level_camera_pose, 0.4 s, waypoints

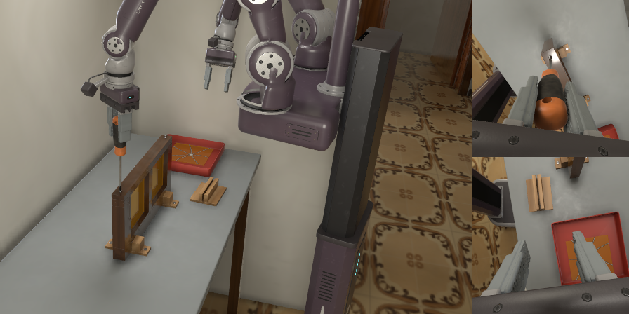R -17 615 1775, -9 91 -41, -98 0 21, 57. L -235 560 1227, -1 100 0, -66 0 75, 33. Base. Camera 928, 3 44 90, 100 -8 0
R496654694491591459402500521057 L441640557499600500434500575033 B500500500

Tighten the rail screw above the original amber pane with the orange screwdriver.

L441637557499600500428500569000
